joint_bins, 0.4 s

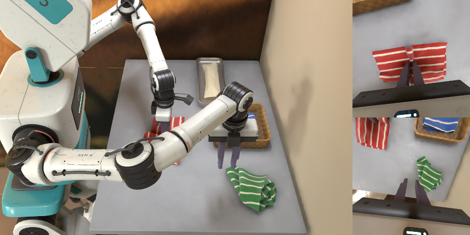R joints 109 24 -100 61 -74 96 -48, 576 -192 132, 0 -1 -100, 99 -10 0, 27. L joints 118 15 -121 104 -66 64 65, 409 50 14, 0 0 -100, -18 -98 0, 12. Torso joints 301. Base. Camera 357 -829 938, 8 72 -68, 99 -10 0

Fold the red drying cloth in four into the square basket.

128 128 128 128 128 128 128 54 129 128 129 128 128 129 128 11 128 128 128 128
